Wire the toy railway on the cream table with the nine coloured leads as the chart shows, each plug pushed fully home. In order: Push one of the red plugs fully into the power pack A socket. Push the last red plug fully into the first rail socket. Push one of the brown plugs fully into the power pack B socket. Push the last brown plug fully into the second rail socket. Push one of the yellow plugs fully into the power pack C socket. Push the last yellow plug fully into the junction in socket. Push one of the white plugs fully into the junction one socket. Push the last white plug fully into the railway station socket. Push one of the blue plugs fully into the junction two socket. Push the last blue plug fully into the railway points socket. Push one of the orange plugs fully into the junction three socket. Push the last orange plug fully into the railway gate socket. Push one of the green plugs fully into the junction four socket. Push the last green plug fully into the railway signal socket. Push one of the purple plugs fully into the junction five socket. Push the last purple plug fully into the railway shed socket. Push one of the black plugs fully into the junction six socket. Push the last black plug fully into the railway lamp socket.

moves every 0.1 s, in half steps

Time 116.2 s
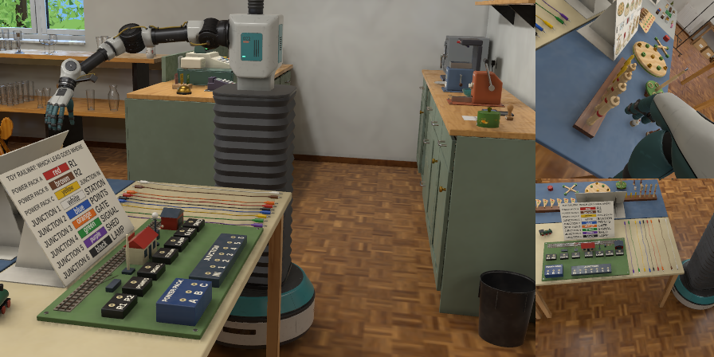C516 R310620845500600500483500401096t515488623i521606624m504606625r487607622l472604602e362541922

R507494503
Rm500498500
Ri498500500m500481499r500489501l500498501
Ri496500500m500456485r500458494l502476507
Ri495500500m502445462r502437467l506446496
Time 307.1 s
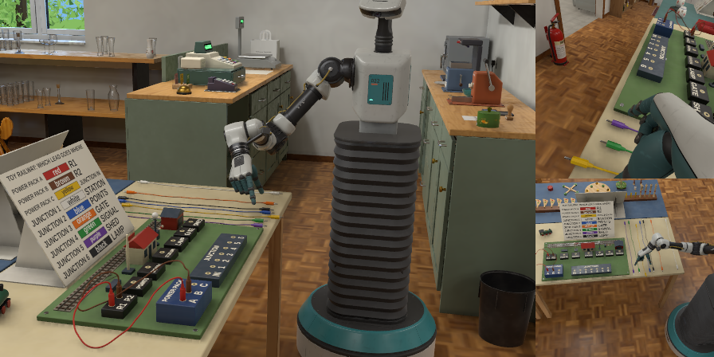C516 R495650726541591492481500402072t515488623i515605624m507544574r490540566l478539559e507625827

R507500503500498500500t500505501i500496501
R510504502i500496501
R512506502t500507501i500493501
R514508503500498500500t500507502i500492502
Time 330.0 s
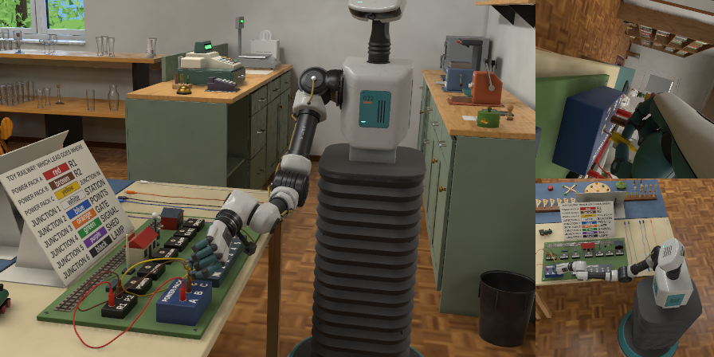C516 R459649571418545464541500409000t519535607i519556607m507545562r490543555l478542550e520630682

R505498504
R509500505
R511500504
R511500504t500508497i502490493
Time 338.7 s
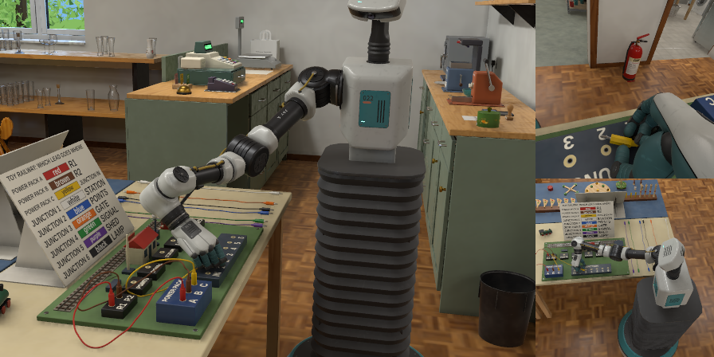C516 R472662614532591528567500425005t518533606i518561607m506543574r490540566l479539559e489606677

hold
Rt499498501i500496501
R503498503t500498500i500499500
Rt500501499i500498499m500500498r500500498l500500498
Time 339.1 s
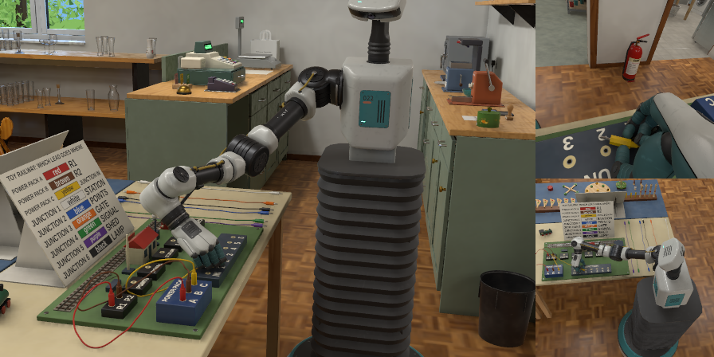C516 R472662614532591528567500425003t518533606i518558608m506543574r490540566l479539559e489606676

R502498505t501504498i501497498m500500497r500500497l501500497
Rm500500497
Rt500504499i501496499m500500497r500500497l501501497
Rt499502500i500497500m500500497r500500497
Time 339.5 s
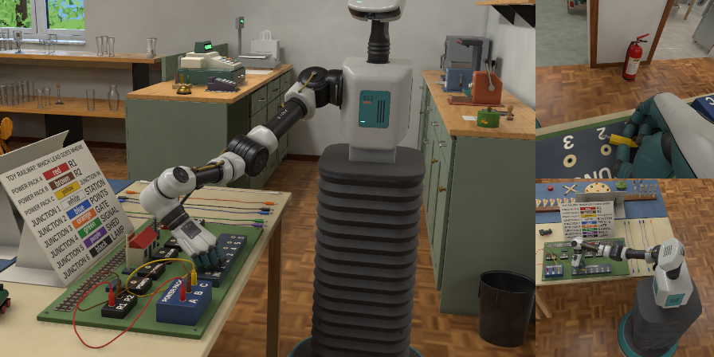C516 R472662614532591528567500425001t518534605i519557607m506543570r490540563l479539556e489606677

Ri500499500m500500497l500500498
Rm500500497r500501498l500501499
Rt500502499i500498499
R503484503t501505498i501495498r499501499
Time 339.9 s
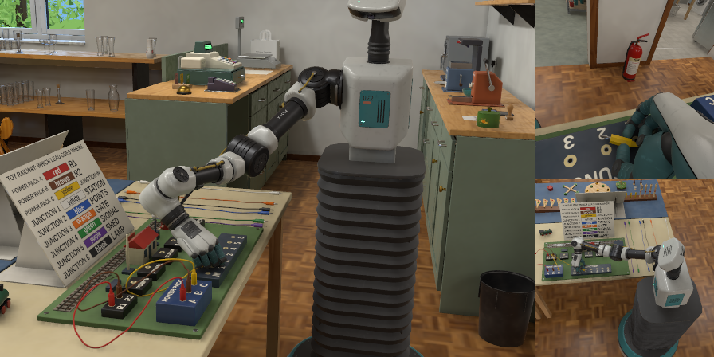C516 R472662615532591528567500425001t518534606i519557608m506544567r491541560l479540554e489606677

R503460503t501510495i502490495
R504432495496500505500t501512494i502489494m500501499r499501498l500500499
R508410486491502513500t501508496i501493496m500501498r500501497l500500498
R513404477485504522500t500507497i500494497m500500497
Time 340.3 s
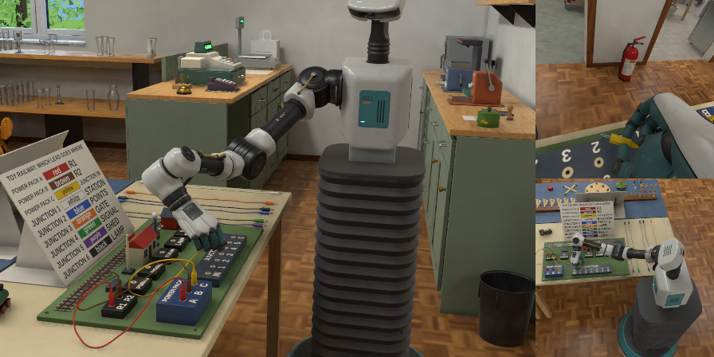C516 R472651613528593525566501425000t518535606i519556607m506544566r490542558l478541553e488609681

R516410470482504530500m500501497r500501498l500501498
R516420465480506531500t501508496i501493496
R517424462479506533500r500501499
R514426463479506533500t501507497i501494497
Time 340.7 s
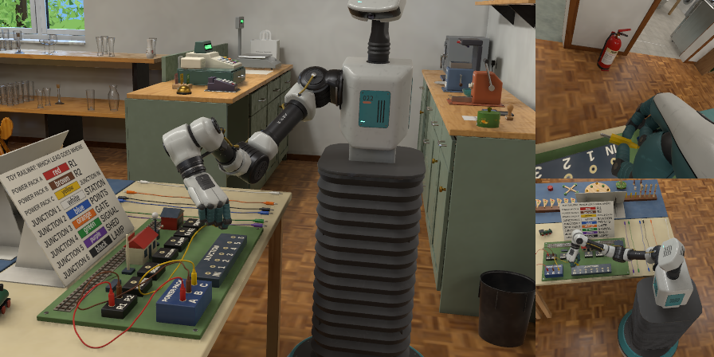C516 R474633604505599510562504422001t518535606i519556607m506545563r490543556l478542551e489612682

R514424463479506533500t501508496
R514426465479506533500t500507497
R516428465478506534500t501508496i502493496
R516428463478506534500
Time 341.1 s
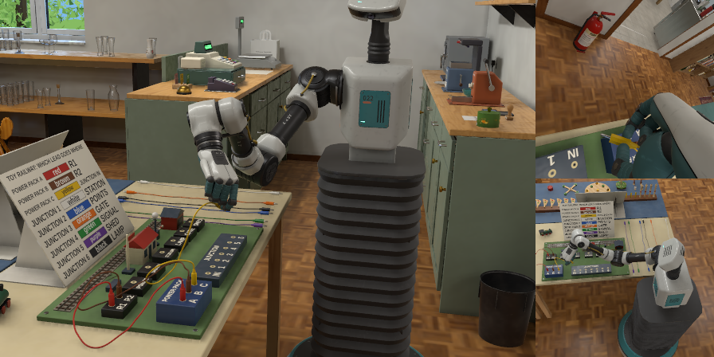C516 R476619596481598494557506418001t518535606i519556608m506545563r490543556l478542551e496613676

R516428463478506534500i501493496
R516432465479506533500t501509495i501492495
R516438465478506534500t500508496i500493496
R517452468478506534500t501507496i501494497
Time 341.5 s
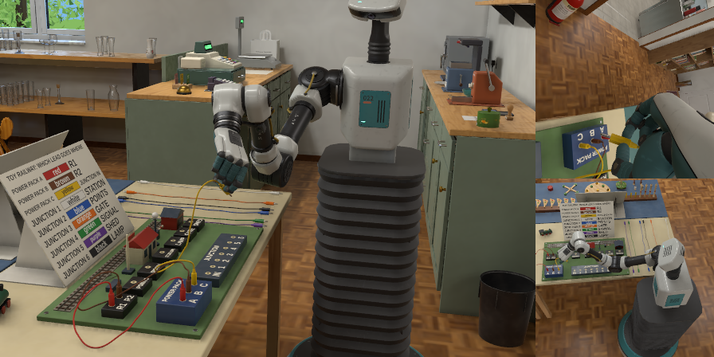C516 R477606588459589481552506415001t518535606i519556607m506545563r490543556l478542551e507612669

R520468471478506534500t501508495i501493496
R521488474478506534500t501510494i502491495
R523508479478506534500t501512494i502490494
R527534485478506534500t501513493i502488493
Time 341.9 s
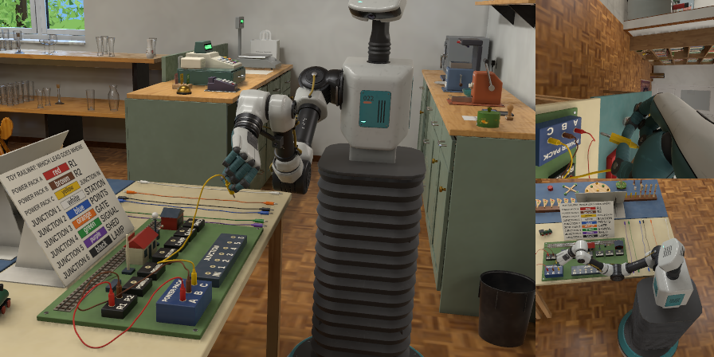C516 R480604582439573471547505412000t519535606i519556608m506545563r490543556l478542551e520617667

R529558492478506534500t501515491i502487491
R526578499478506534500i502486491
R519594507478506534500t501517490i502484490
R501598520482506530500
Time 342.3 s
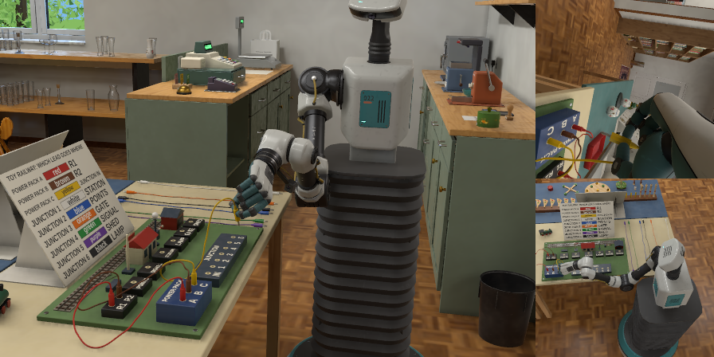C516 R484620582422552465543502410000t519536606i519556608m506545563r490543556l478542551e535631679

R474598533488504521500
R450586547491502512500t501515492i503486492
R434578554t501510495i502490495r500501499l500500499
R434570554t500507496i501493496
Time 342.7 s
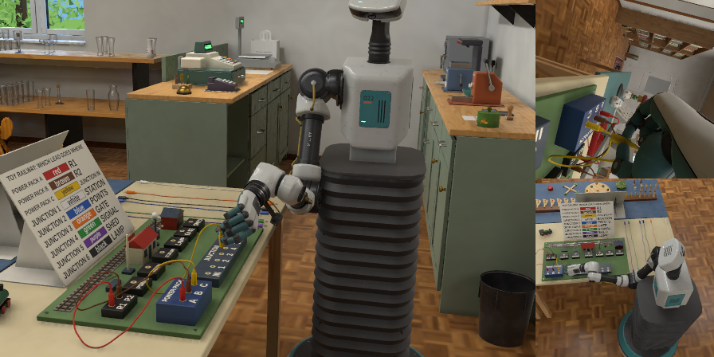C516 R473638591418545463541500409000t519535606i519556608m506545563r490543556l478542551e531640696

R443570547
R461566534t500508496
R479554520
R493536508
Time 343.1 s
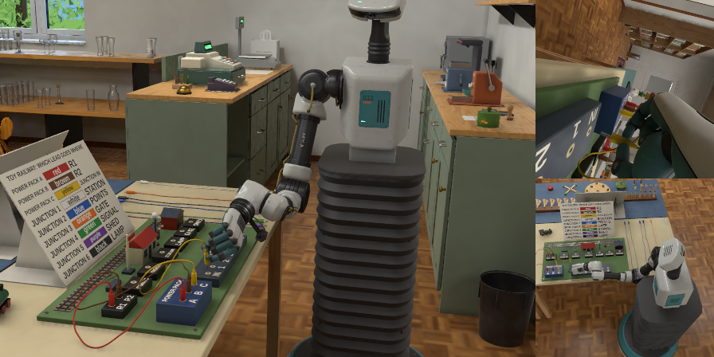C516 R466651597419545463541500409000t519535606i519556608m506545563r490544555l478542550e523643707

hold
R501502503
hold
hold
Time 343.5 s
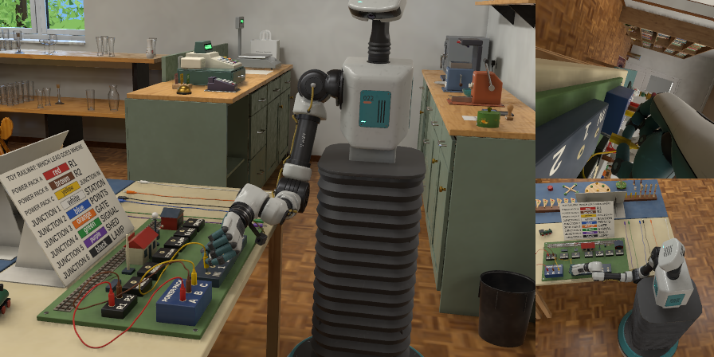C516 R465652597418545463541500409000t519535606i519556608m506545563r490544555l478542550e522643708

R503496503
R505496508
hold
R503498503
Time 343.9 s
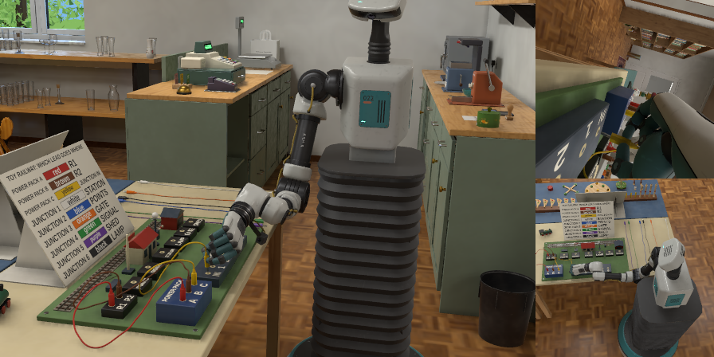C516 R466652598418545463541500409000t519535606i519556608m506545563r490544555l478542550e523644709

R502500501
R502502501
R502502501
R502502501
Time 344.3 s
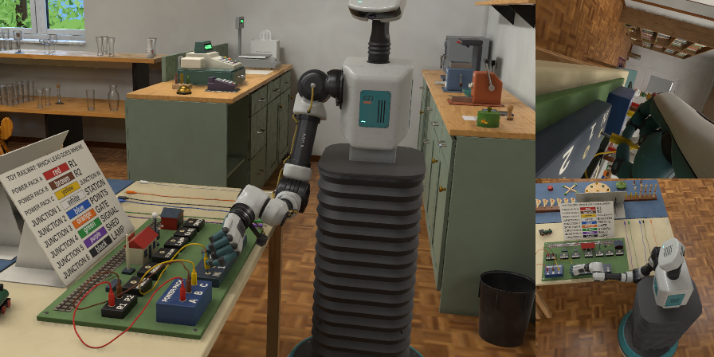C516 R466653598418545463541500409000t519535606i519556608m506545563r490544555l478542550e523644709

hold
hold
hold
R505500504
R506504507499500502500
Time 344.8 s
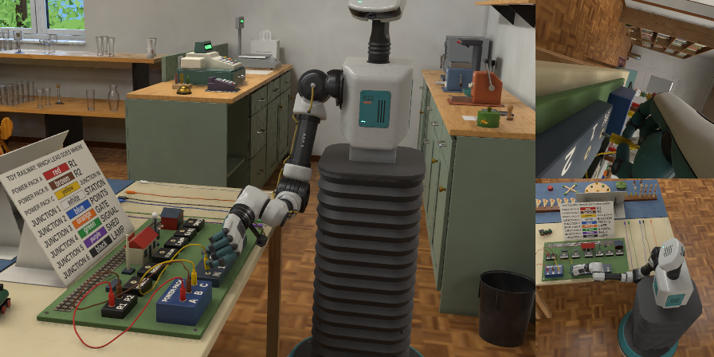C516 R466654598418545463541500409000t518535606i519556608m506545563r490544555l478542550e523644709

R506506507
R503506503t501509496i502492496l501500501
R503508503t501510495i502490494
R501510503t501512494i502488493
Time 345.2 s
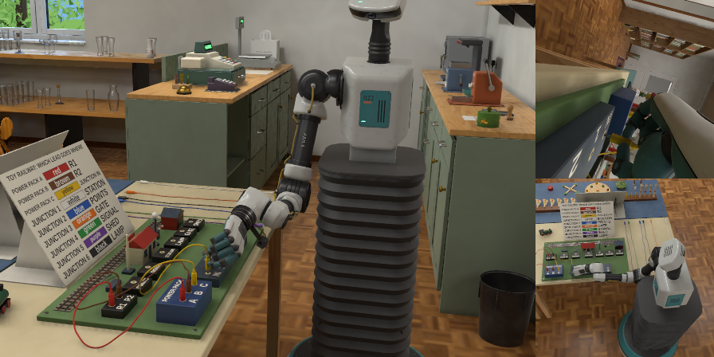C516 R466654598418544463541500409000t518536606i519556608m506545563r490544555l478542551e523644710

Rt502513493i503487492
R501508503t502515492i502485490
Rt503516491i501483488
hold
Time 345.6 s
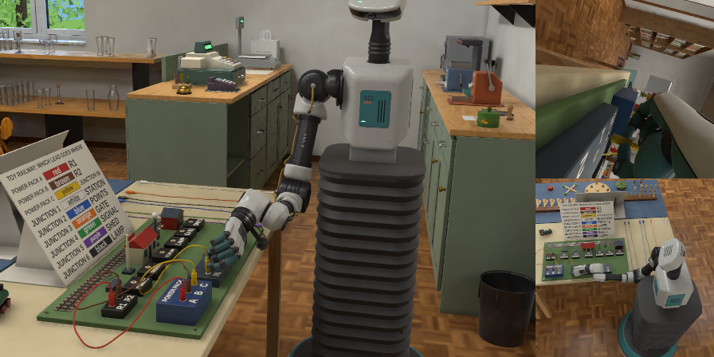C516 R466656599418544463541500409000t517536606i518556608m506545563r490544555l478542551e524644710

hold
hold
R503506503
R503510503501500498500
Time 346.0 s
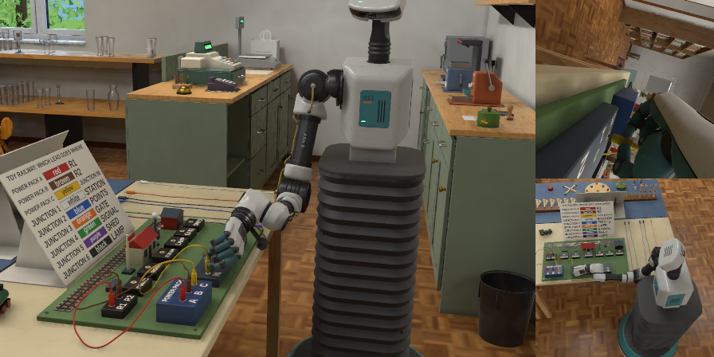C516 R466656599418544463541500409000t517536606i518556608m506545563r490544555l478542551e524644710

R503514503
R503516503
R502518505
R502522505
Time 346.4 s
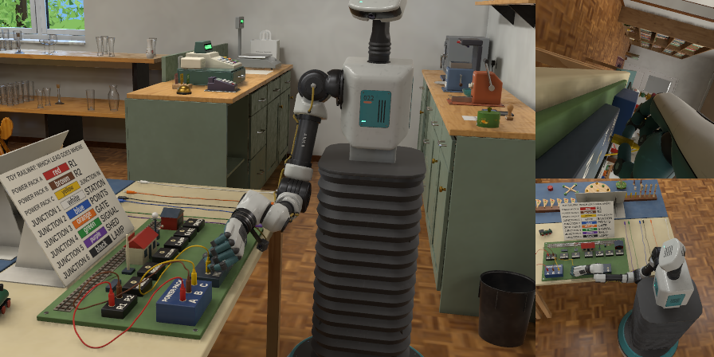C516 R467657599418544463541499409000t517536606i518556608m506545563r490544555l478542551e524644710

R502524505
R502526505
hold
hold
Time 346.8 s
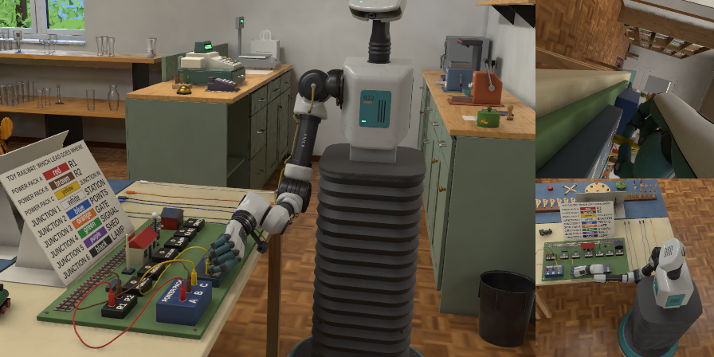C516 R467658599418544462541499409000t516536606i518557608m506545563r490544555l478542551e524644711

R501506503505500498500t504512494i503487492
R500494500508500497500t501504498i501495498
R500492500t500499500i500501500
Rt499496501i499503500
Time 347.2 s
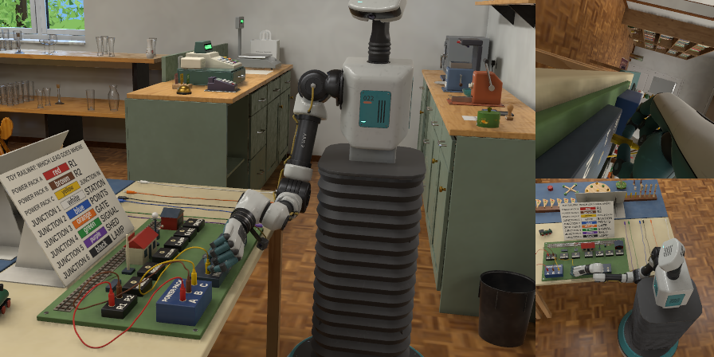C516 R467657599419547464541501409001t517535606i518557609m506545563r490544555l478542551e523644710

R500494500t499495502i499505500
R504492501t500493500i499509499m500499505r500498504l500498504
R520486510i499507499m500498507r500497506l500499503
R538476517t501498499i500503499m500498507r500498507l501498505
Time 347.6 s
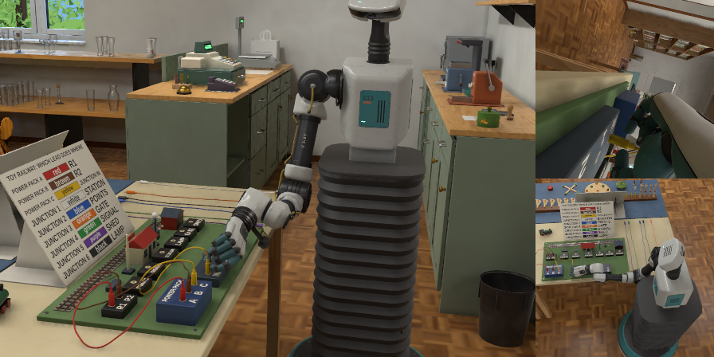C516 R467656599419546464541501409012t517528606i517566608m506544567r490542559l478540554e524644710

R550464521m500500506l500500503
R550452521m500500505r500501503l500500503
R541434520r500500502l500500502
R529412513500502500500
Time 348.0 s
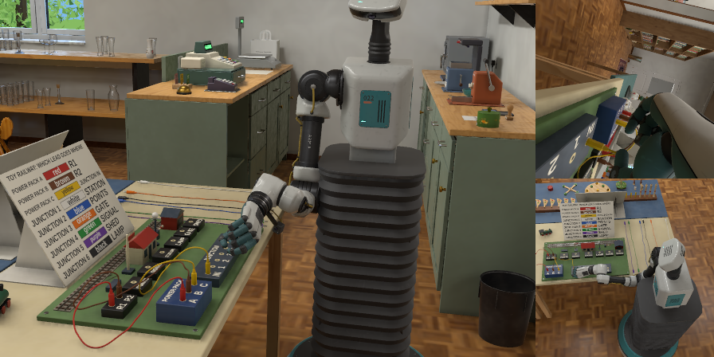C516 R477645604419546464541501409012t517528606i518566607m506543574r490541564l478540558e532646712

R515400510500504494500r500499501l500500501
R508402512502506484500r500499501l500500501
R497428514504508474500r500499501
R488460515504510467500l501499501
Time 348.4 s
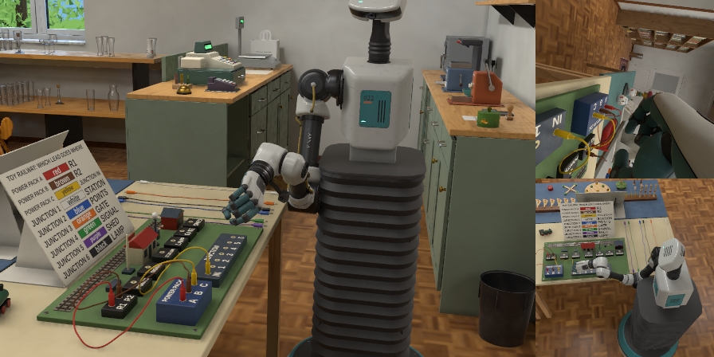C516 R478630606424557468537498407011t517528606i518566607m506543574r490540566l478540559e531643704

R482482514506512464500
R482488512506512464500
R480488512504512463500
R483490511504512463500
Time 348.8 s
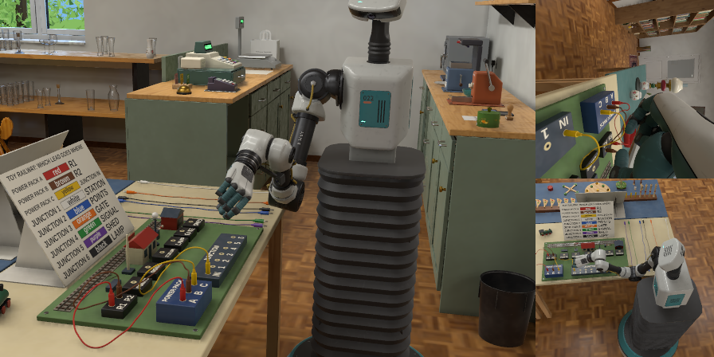C516 R474628609439576476528492404011t517528606i518566607m506543574r490540566l479539559e518640701

R480490512504512461500
R483490511504512461500
R480490512504512463500
R482492512506510464500
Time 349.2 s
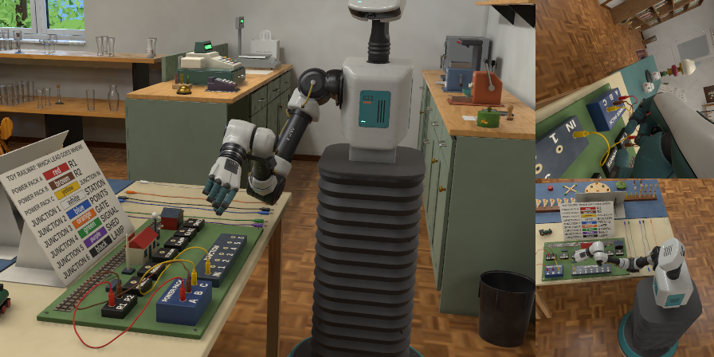C516 R471628611460590483517489402011t517528606i518566607m506543574r490540566l479539559e503635702

R482492512506510464500t500503499i500497499m500500499r500501499l500500499
R480490512504512463500t500500501i499500500m500501500r500501500l500500501
R480492512504512463500t500502500i500498500m500500499l500500499
R480492512504512463500t500499501i500501501m500500501r500500501l500500501
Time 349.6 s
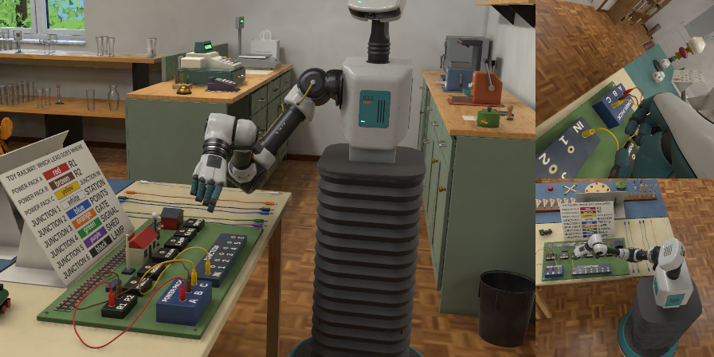C516 R468627614483598489506489401010t517530606i518564607m506543573r490541566l479539559e488627707

R482492512504512463500
R482492512504512463500
R482494512504512463500
R480494512504512463500
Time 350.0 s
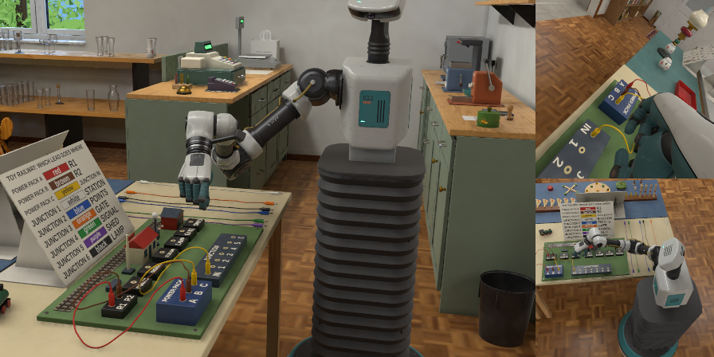C516 R465627616509599492495492400011t517529607i518565608m506543574r490541566l479539560e477618713

R480494514504510463500
R480492514504510463500i500499500
R480494514503512465500
R482494512503512469500
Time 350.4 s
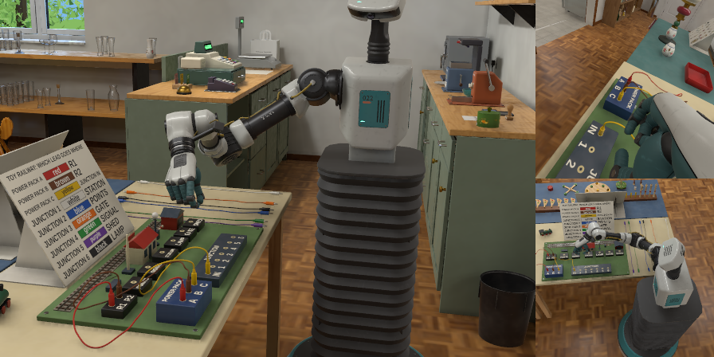C516 R461626618530595493487497401011t517529607i518565608m506543574r490541566l479539560e469609718

R487496510503508475500
R491496507501506481500t500501500
R496496505
hold
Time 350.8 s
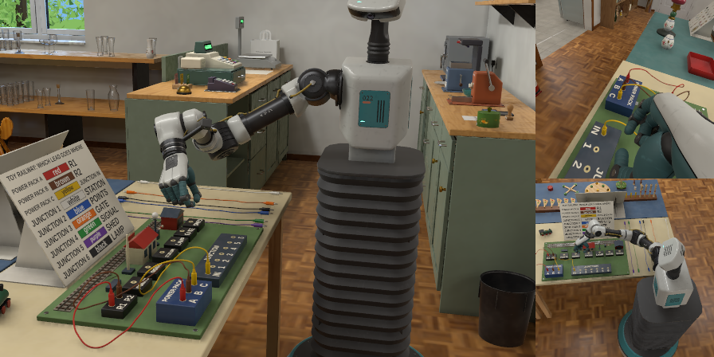C516 R459626619543590492482500402010t517529607i518564608m506543574r490541566l479539560e467605721

hold
hold
B499500500
B495500500
B488500500
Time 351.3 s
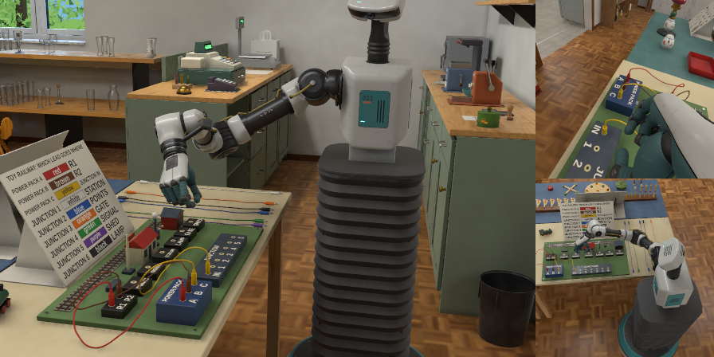C516 R460626620543590492482500402010t517529607i518564608m506543574r490541566l479539560e467605722

R502494505 B481500500
R502492507500500500500 B474500500
B468500500
B462500500
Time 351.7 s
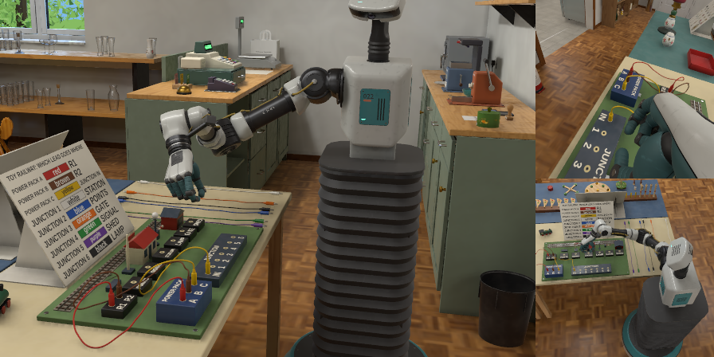C516 R462626632543590493482501402010t517529607i518564608m506543574r490541566l479539560e468605732

B456499500
B450499499
R503496503 B445500499
B440500500
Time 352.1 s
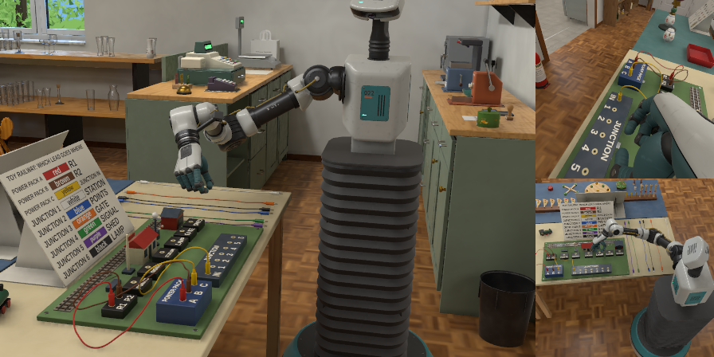C516 R465626652543590493482501402010t517529607i518564608m506543574r490541566l479539560e472605751

B436500500
B433499500
B430499499
B428499500
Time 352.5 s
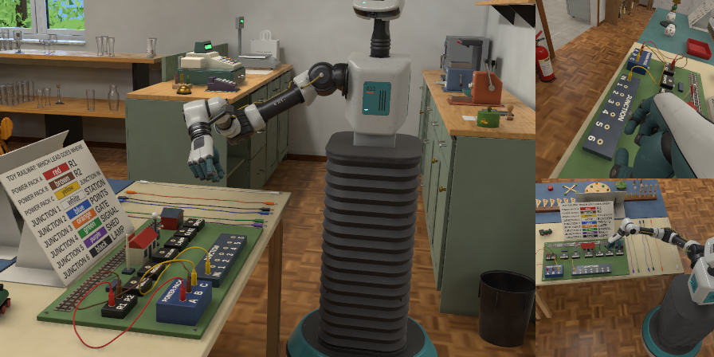C516 R471626679543590493482500402010t517529607i518564608m506543574r490541566l479539560e477605777

B425500499
B423500500
B421500499
B421499500
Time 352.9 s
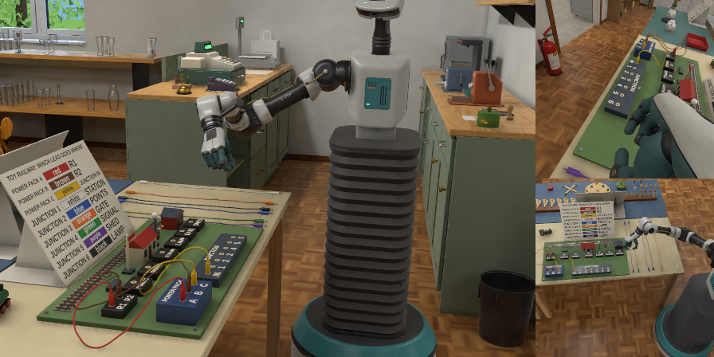C516 R477626710543590493482501402010t517529607i518564608m506543574r490541566l479539560e483605808

B421499499
B423499500
B425500500
B425500500
